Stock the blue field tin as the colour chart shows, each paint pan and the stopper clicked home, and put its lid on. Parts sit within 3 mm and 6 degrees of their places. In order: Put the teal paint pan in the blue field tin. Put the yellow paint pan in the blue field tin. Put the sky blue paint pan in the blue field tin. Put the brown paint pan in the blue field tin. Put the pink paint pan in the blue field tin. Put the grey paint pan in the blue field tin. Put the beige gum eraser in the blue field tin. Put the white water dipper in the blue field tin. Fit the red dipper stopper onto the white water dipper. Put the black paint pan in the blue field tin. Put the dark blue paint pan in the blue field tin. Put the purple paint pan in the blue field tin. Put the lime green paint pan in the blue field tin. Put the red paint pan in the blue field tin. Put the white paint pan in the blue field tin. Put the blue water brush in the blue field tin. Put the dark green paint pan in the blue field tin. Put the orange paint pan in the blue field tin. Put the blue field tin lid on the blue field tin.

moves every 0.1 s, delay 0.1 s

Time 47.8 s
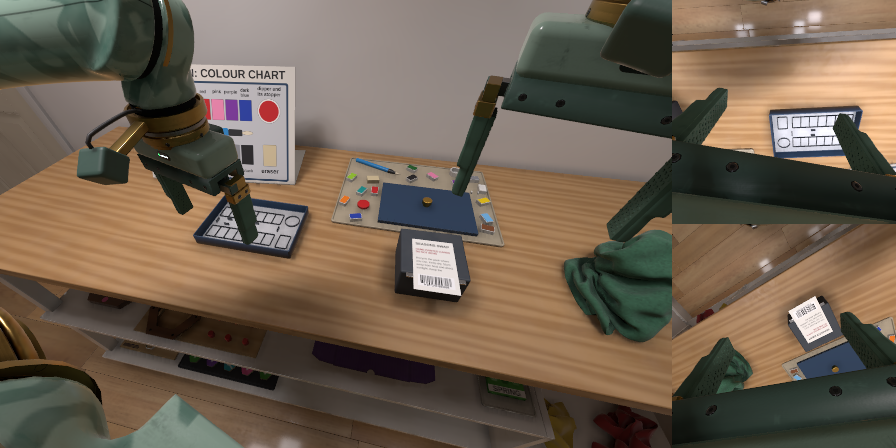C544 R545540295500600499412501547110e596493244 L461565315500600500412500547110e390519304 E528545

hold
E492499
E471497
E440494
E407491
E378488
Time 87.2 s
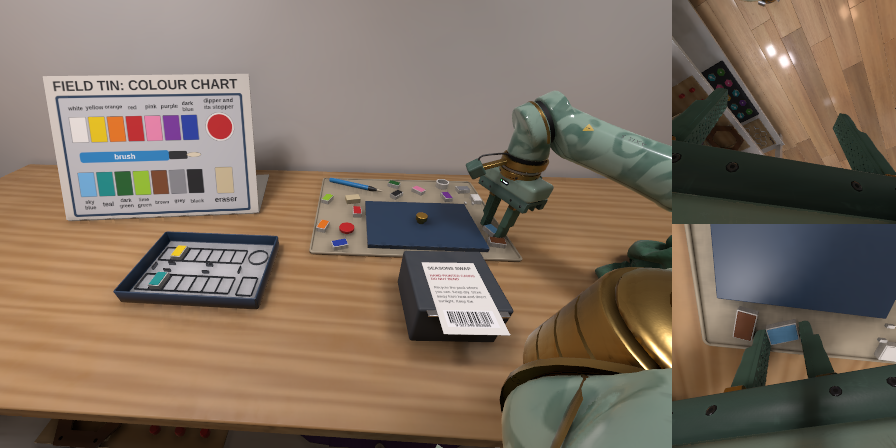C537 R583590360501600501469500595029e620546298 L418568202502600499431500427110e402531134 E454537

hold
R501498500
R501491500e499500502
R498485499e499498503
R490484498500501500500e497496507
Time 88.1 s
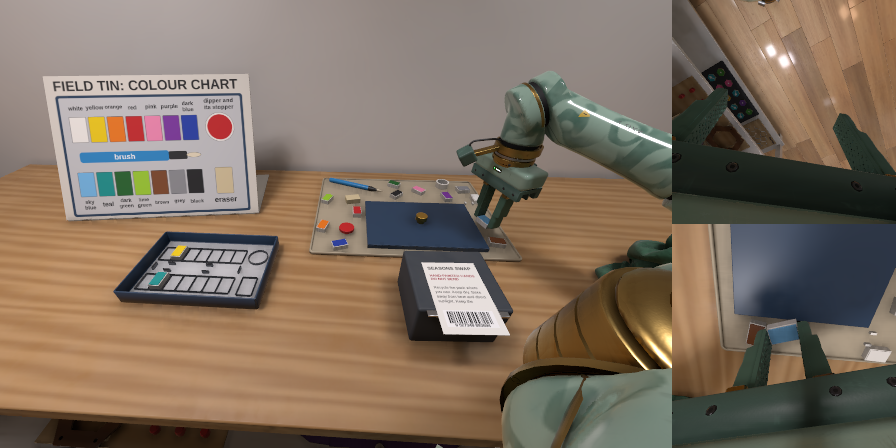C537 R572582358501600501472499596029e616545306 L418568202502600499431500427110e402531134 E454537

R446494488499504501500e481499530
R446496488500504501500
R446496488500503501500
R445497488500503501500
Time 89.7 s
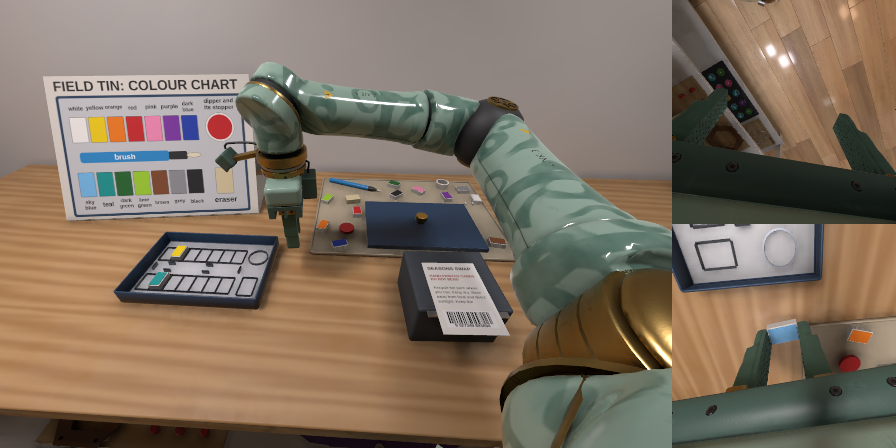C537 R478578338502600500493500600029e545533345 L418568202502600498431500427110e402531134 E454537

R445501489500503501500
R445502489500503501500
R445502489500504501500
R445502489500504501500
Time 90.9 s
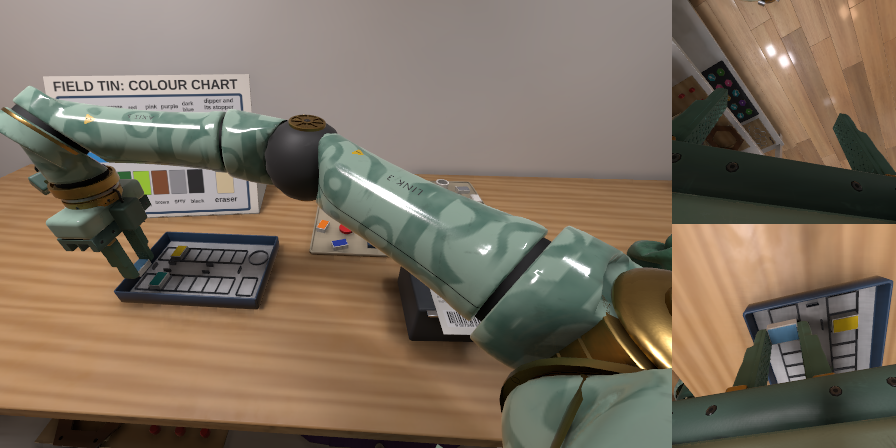C537 R422583327502600500505500600029e493533322 L418568202502600499431500427110e402531134 E454537

hold
R499508501500501501500
R498516501
R499516501500501501500
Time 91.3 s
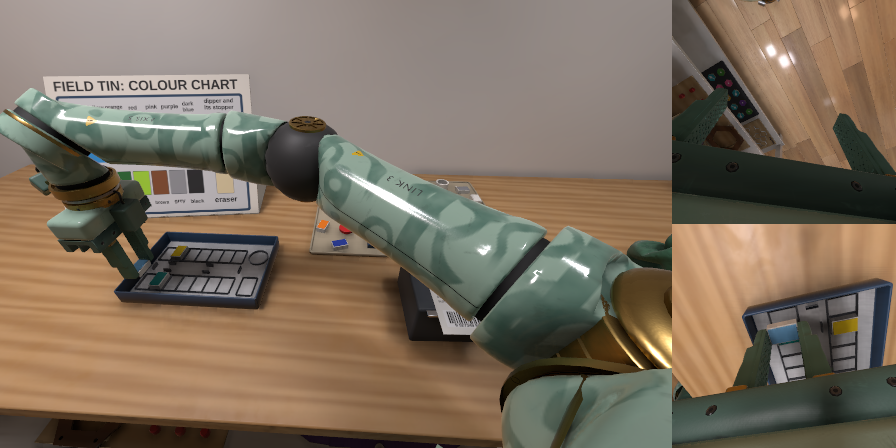C537 R422585327501600500506500600029e493535323 L418568202502600499431500427110e402531134 E454537

R500510500
R501506500
R502505500
R502506500
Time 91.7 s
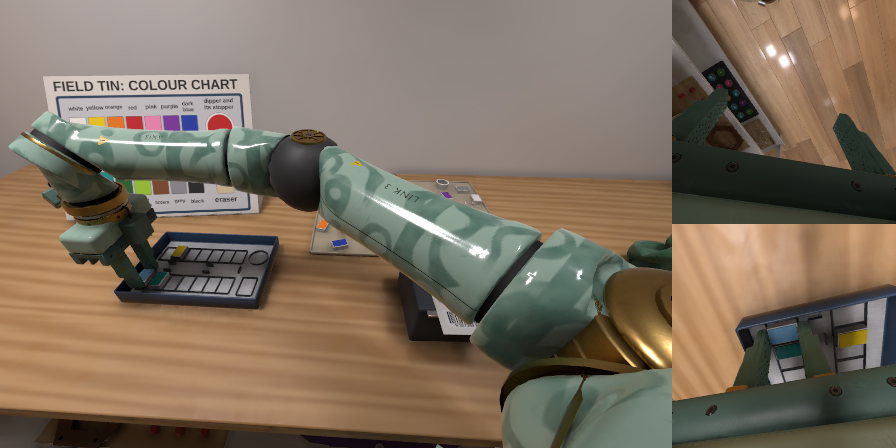C537 R422590327501600500507500600029e494538323 L418568202502600499431500427110e402531134 E454537

R501507500
R500509500
hold
R501503500
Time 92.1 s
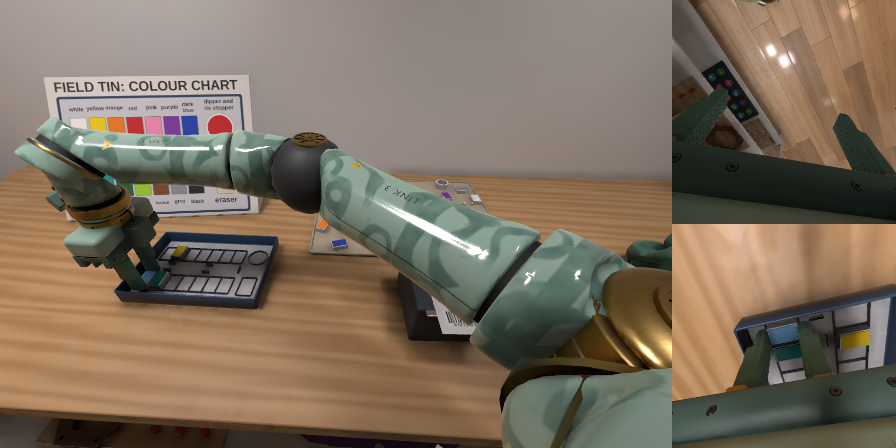C537 R421591328500600501507499600029e494538324 L417568202502600499431500427110e401531135 E454537

R501497500
R501496500
hold
hold
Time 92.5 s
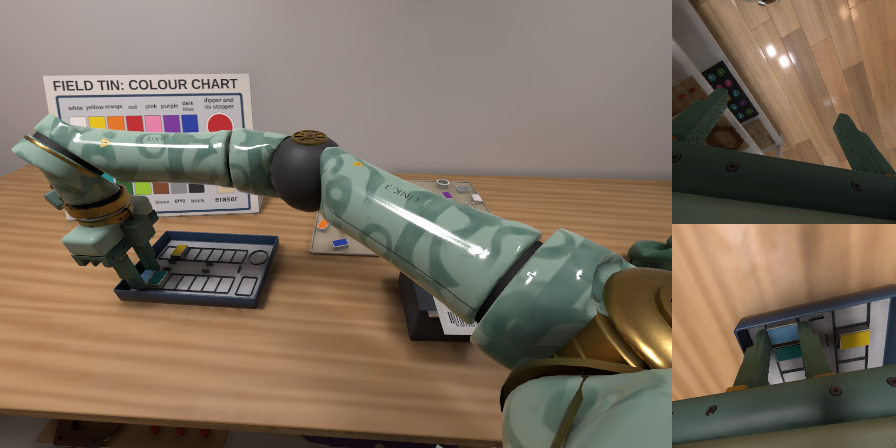C537 R422590327501600500507500600029e494537323 L418568202502600499431500427110e402531134 E454537

hold
R500500500
R500501500500500500510
R501501499500500500504
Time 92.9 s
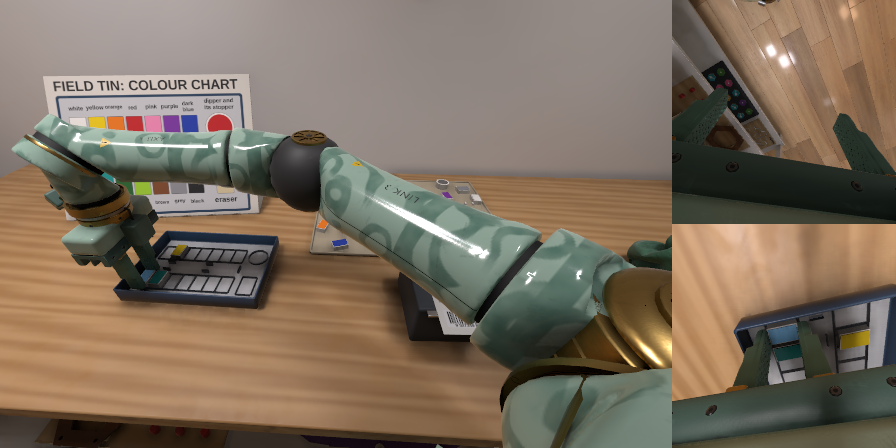C537 R422590327501600500507500600038e494538323 L418568202502600499431500427110e402531134 E454537

R501499500
R501492500
R502484500500500500487
R507482500
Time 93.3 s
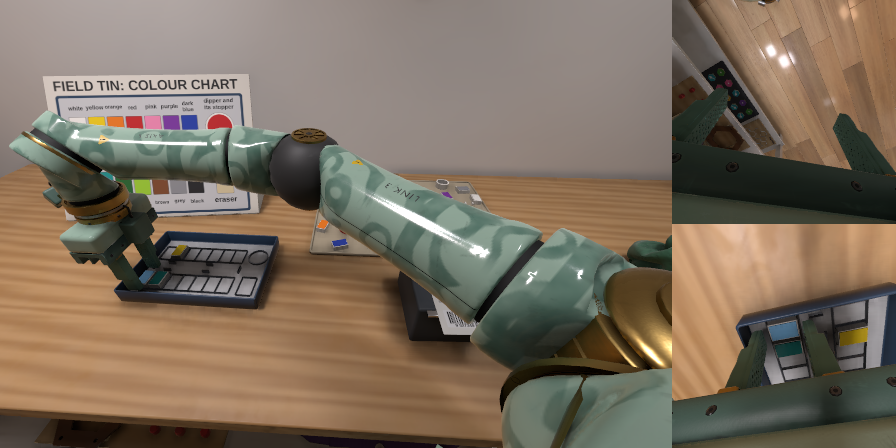C537 R422587327501600500507500600026e494536323 L418568202502600499431500427110e402531134 E454537

R515486501
R530490504500501500500
R543492507e541501530
R551493508500501500500
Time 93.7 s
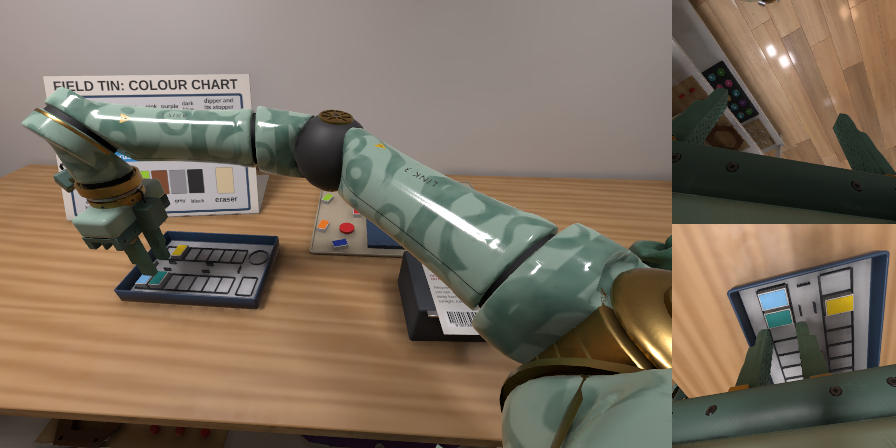C537 R434582329500600501508499600026e506534332 L418568202502600499431500427110e402531134 E454537

R554495508500502500500
R556497508
R557497508499501499500
R557497508499502499500
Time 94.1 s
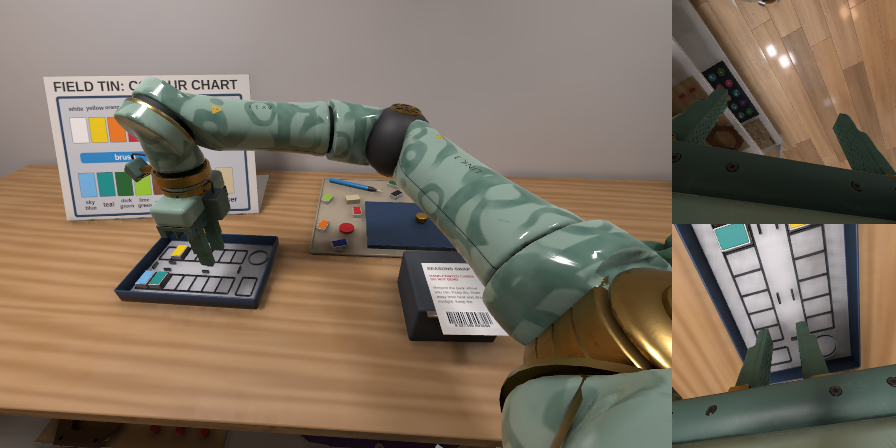C537 R457581333500600501510499600026e529535342 L417568202502600499431500427110e402531134 E454537

R556498507
R556499507500502499500
R556499508
R557499508500502499500
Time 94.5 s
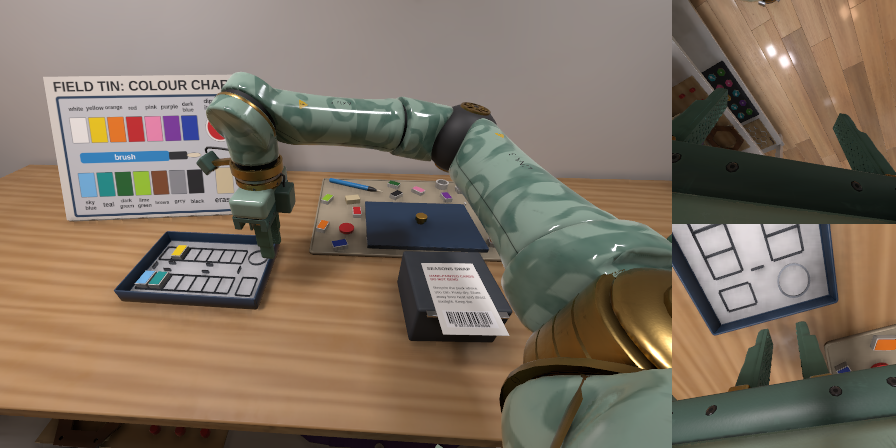C537 R481580336500600501512499599026e552535345 L417568202502600499431500427110e402531134 E454537

R556500508
R556500508499501499500
R556500508499502499500
R556500507500502499500
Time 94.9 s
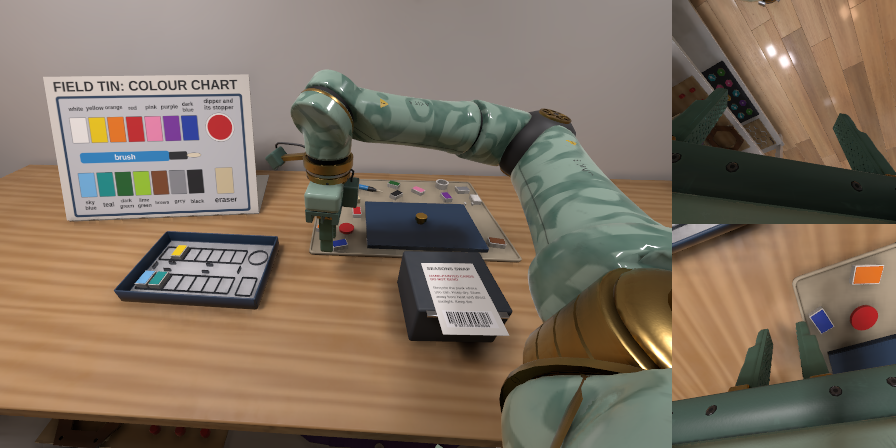C537 R505580340500600500515500599026e577537340 L417568202502600499431500427110e402531134 E454537

R556501507
R556501508500501499500
R556501508500502499500
R556501508500502499500
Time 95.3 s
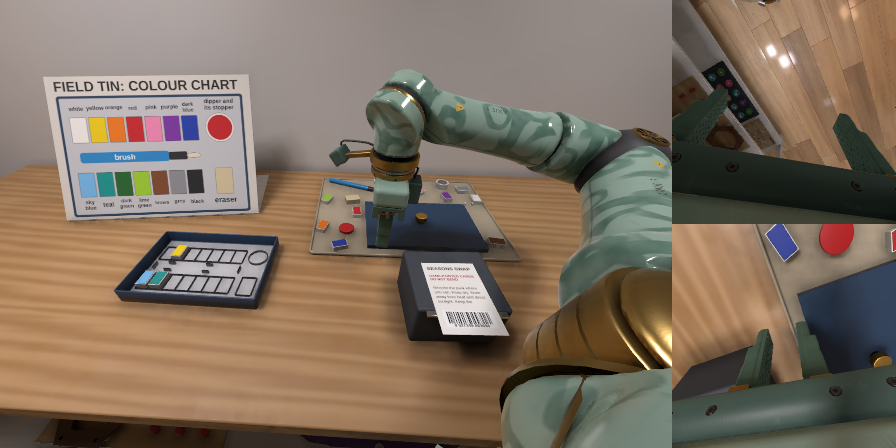C537 R528581343500600501517499599026e598540327 L417568202502600499431500427110e402531134 E454537

R556501508500502499500
R556501509
R557502508500502499500e528508462
R556502508
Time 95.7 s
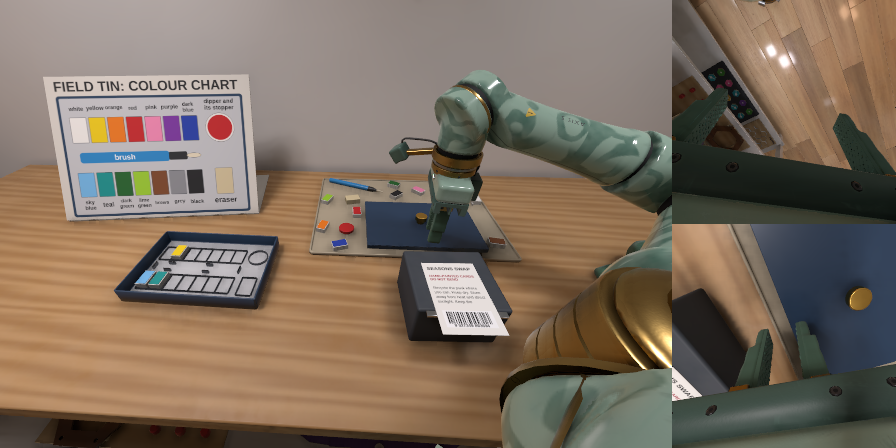C537 R552581347500600500519500598026e613543311 L417568202502600499431500427110e402531134 E454537

R556502509500502499500
R554503508
R550504507500501499500e513498471
R539504506e508500480
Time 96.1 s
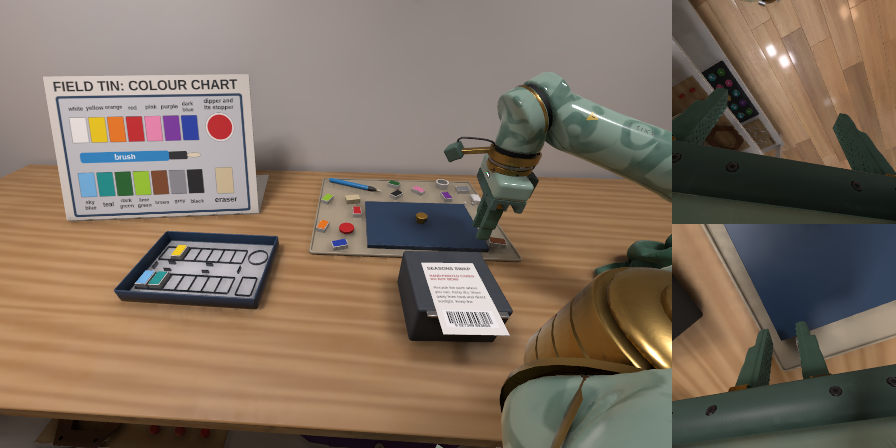C537 R575583350500600500521500598026e621543296 L417568202502600499431500427110e402531134 E454537

R526505504500501499500
R513504502
hold
hold
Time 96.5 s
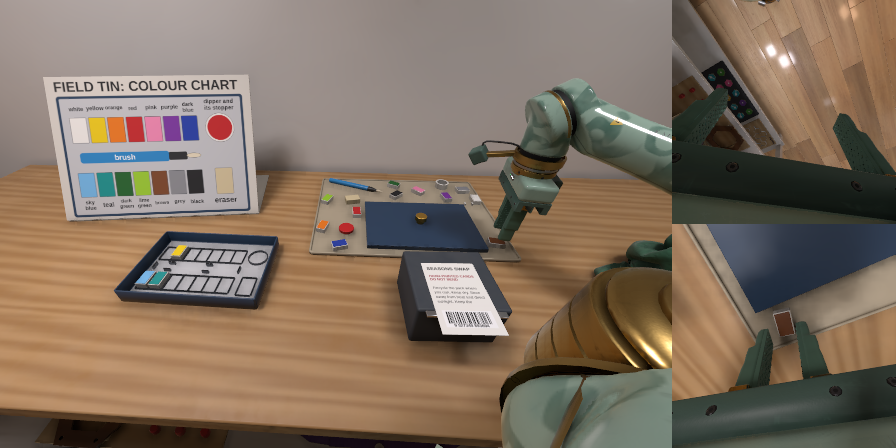C537 R581584351501600500522500598026e622543293 L417569202502600499431500427110e402531134 E454537

R500499500
R500500500
R500507500
R500514500
R500514500501500500500
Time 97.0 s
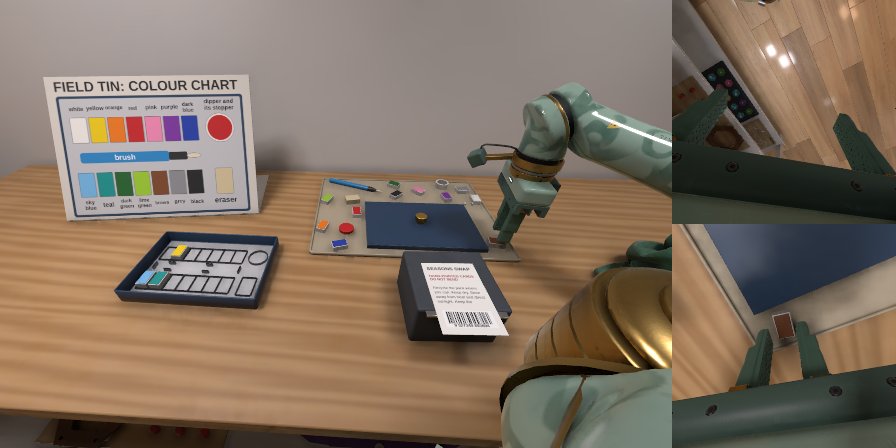C537 R581587351501600500522500598026e622544292 L417568202502600499431500427110e402531134 E454537

R500510500
R500505500
hold
hold
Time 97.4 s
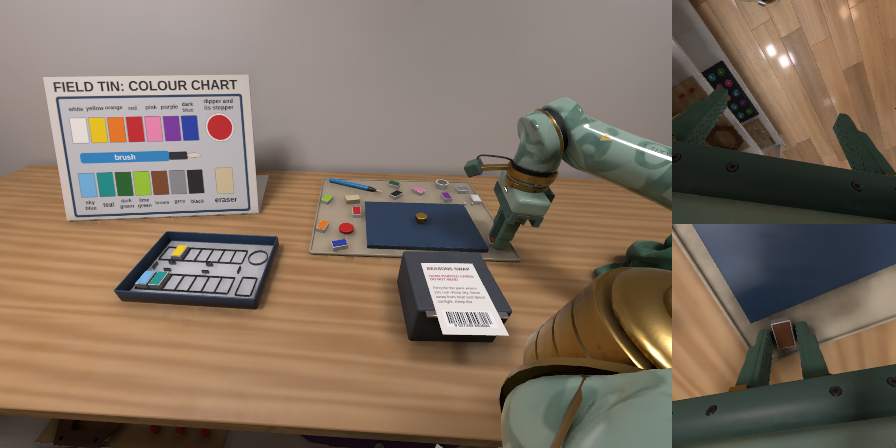C537 R581590351501600501522499598026e622545292 L417568202502600499431500427110e402531134 E454537

R500499500500500500474
hold
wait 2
R501499499
R501492499
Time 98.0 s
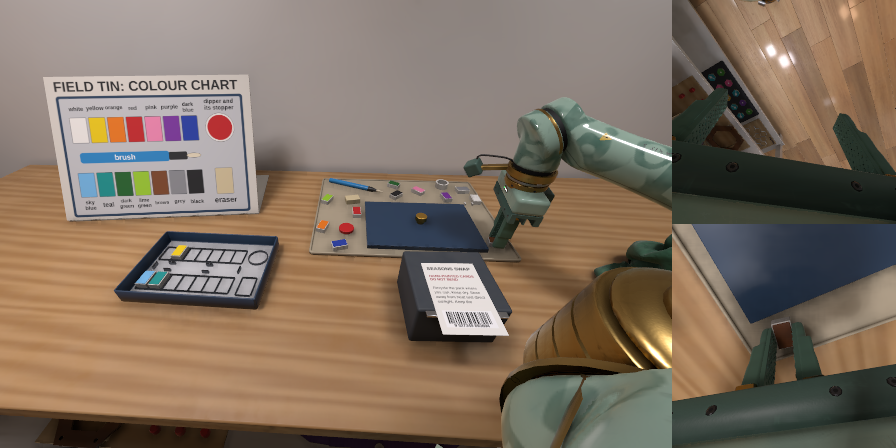C537 R581590351501600501522499598018e622545292 L417568202502600499431500427110e402531134 E454537

R498484499500501500500e499497503
R490483498500504500500e497498508
R480486496500507500500e495499513
R465489493499510500500e492501521
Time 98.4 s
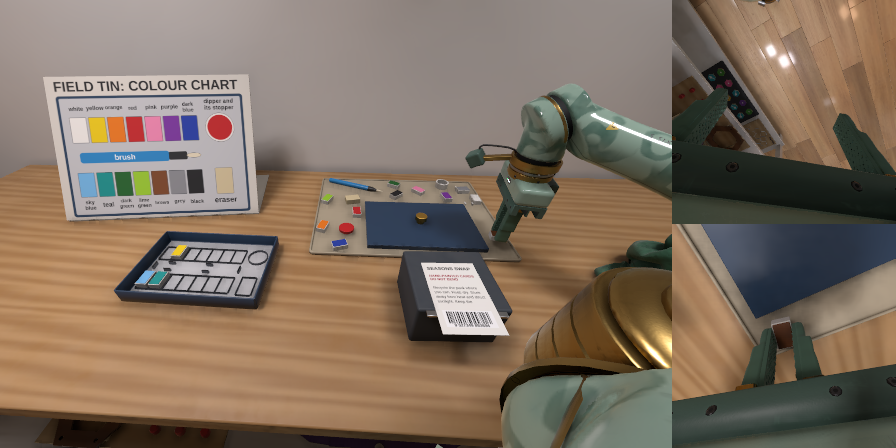C537 R578584351501600501526499597018e621544295 L418568202502600499431500427110e402531134 E454537

R454490491500513500500e487502529
R448492491500515500500e483503535
R446494490499516501500
R446495489499516502500
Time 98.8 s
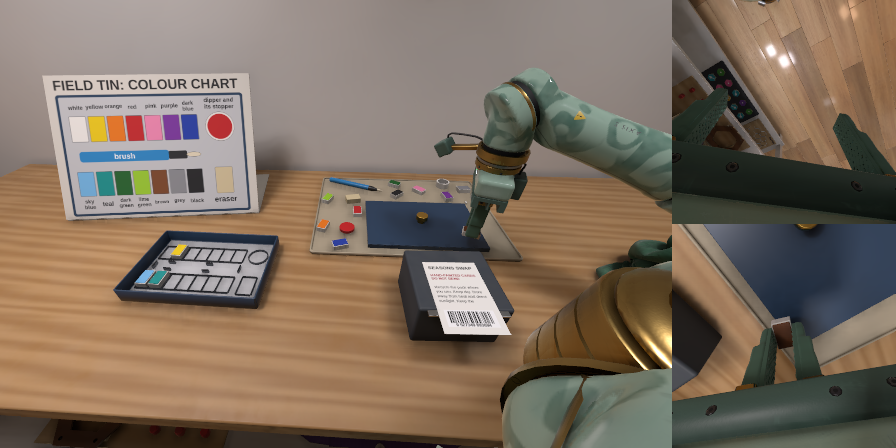C537 R559580347502600501545498589018e614544309 L418568202502600499431500427110e402531134 E454537

R445496489500516501500
R445497490500516501500
R444498490500516501500
R445498490500516501500
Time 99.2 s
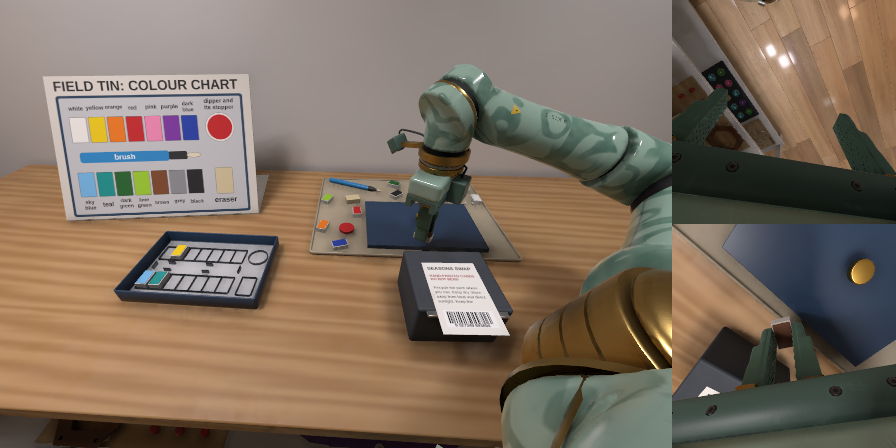C537 R535579343502600501565498576018e600541326 L418568202502600498431500427110e402531134 E454537

R445498489500516502500
R445498489500516502500
R445498490499516501500e450489526
R445499490499516501500e448488521
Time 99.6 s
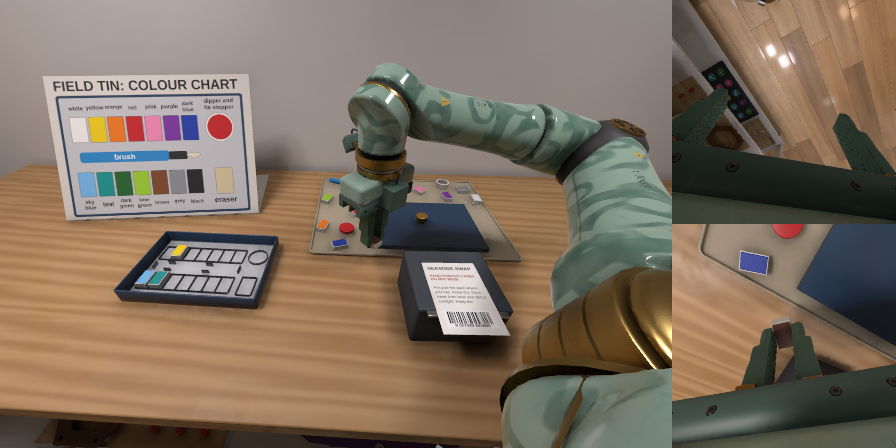C537 R511578338502600501581498558018e579535339 L418568202502600498431500427110e402531134 E454537

R445500490500516501500e446493517
R445500489500515501500
R444501490500516501500
R444501491500516501500
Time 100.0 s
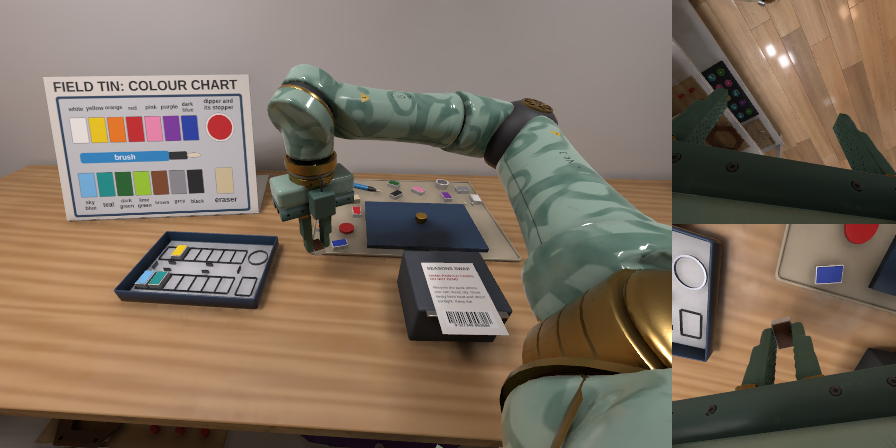C537 R488578334502600500592498538018e555533345 L418568202502600498431500427110e402531134 E454537

R445502490500516501500
R445502490500516502500
R445503490500516501500
R447504490500515501500
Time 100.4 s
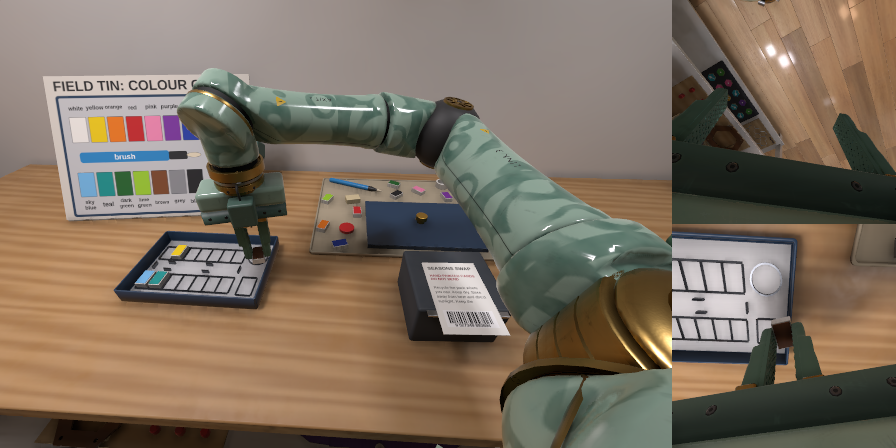C537 R464579330502600500599498515018e531534343 L418568202502600498431500427110e402531134 E454537

R450505491500514501500
R462506494500511501500
R476507496501508501500
R489505499
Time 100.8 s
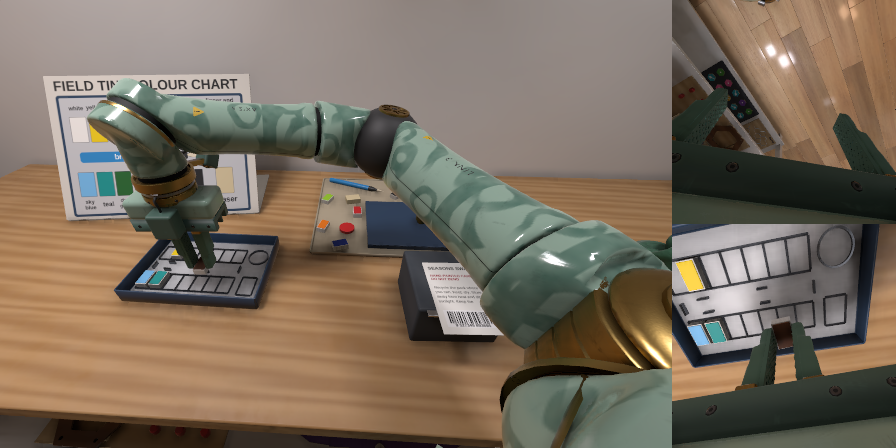C537 R446582326502600500600498496018e515535338 L418568202502600498431500427110e402531134 E454537

hold
R500500500
hold
R500501500
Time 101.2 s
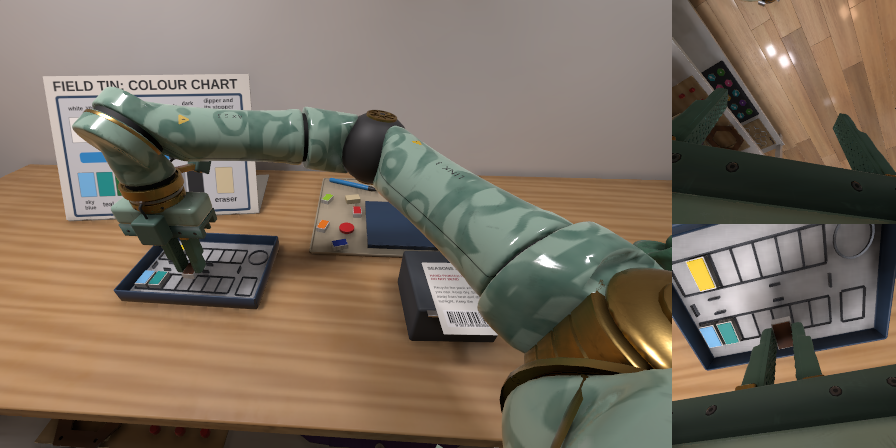C537 R444583326501600501600499494018e515536337 L418568202502600499431500427110e402531134 E454537

R500508501499501500500
R500516501498502500500
R500515501
R500510501
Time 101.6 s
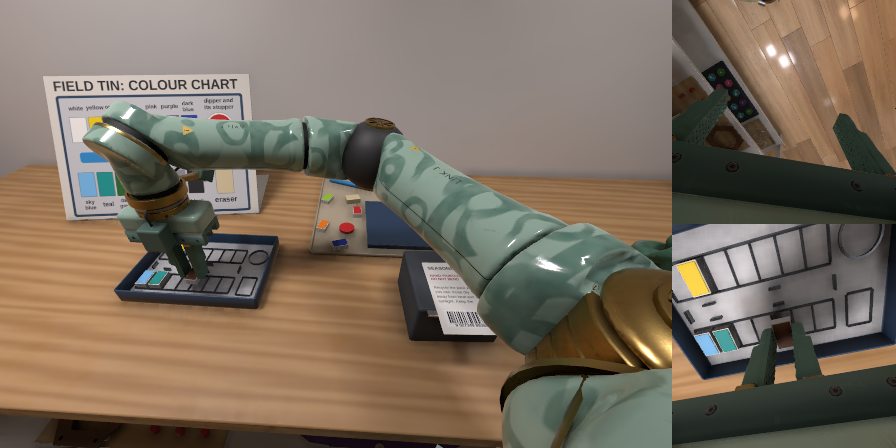C537 R444588326502600499600498493018e515539338 L418568202502600498431500427110e402531134 E454537

R500506499
R500505498
R500506499
R501507500
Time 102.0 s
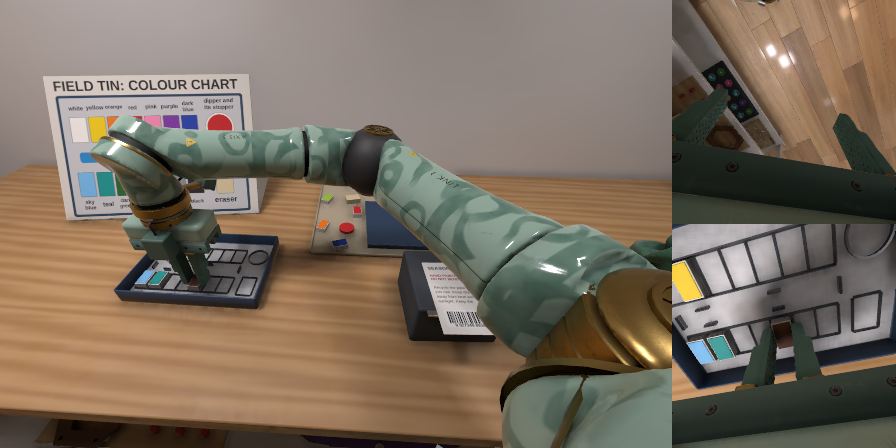C537 R444590326501600499600499493018e515541338 L418568202502600499431500427110e402531134 E454537

R501509500
R500508500500500500500
R500503500
R500497500
R500495500
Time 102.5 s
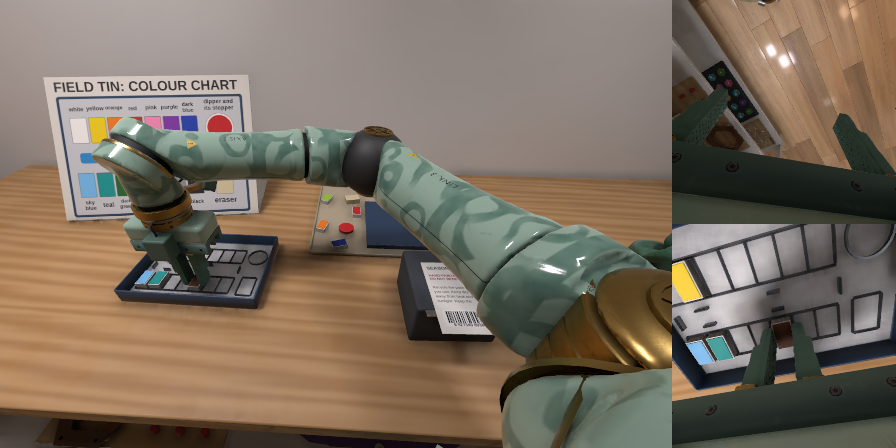C537 R444590326502600499600498493018e515541338 L418568202502600499431500427110e402531134 E454537

hold
hold
hold
R500500500
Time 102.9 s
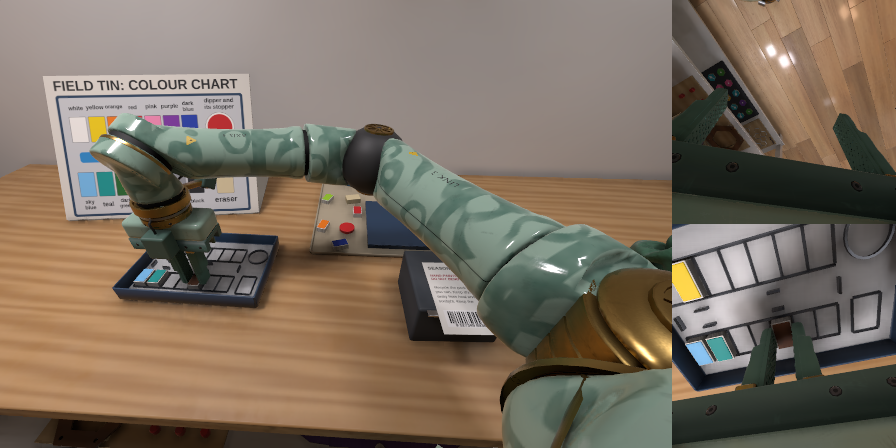C537 R444590326501600499600499493018e515540338 L418568202502600499431500427110e402531134 E454537

R500502500501500500510
R501501500500500501504
R501500500500500501500
hold
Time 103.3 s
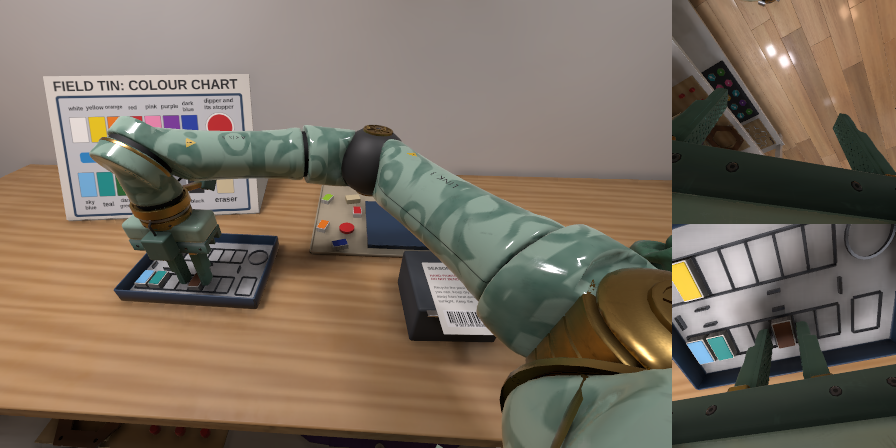C537 R444590326501600499600499492022e515541338 L418568202502600499431500427110e402531134 E454537

R500498499
R500491499
R502484500500499500504
R506484503
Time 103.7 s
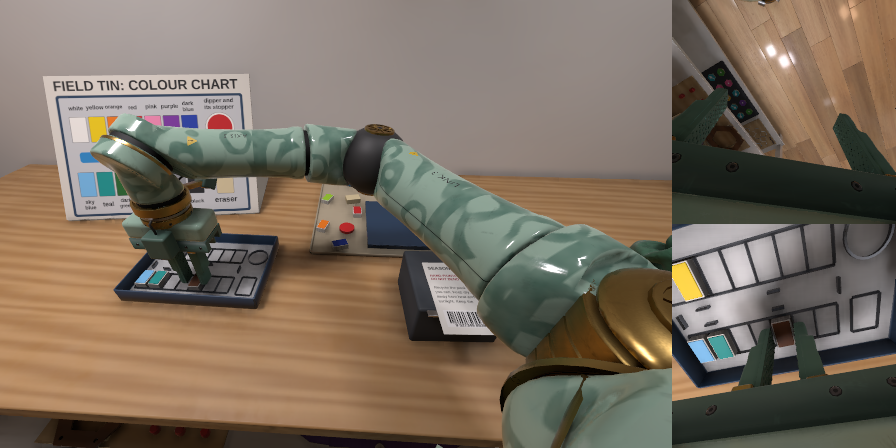C537 R444588326501600499600499493022e515539338 L418568202502600499431500427110e402531134 E454537

R513487508500497500500
R525490516500495500500
R536492523500493500500
R542494527500492500500
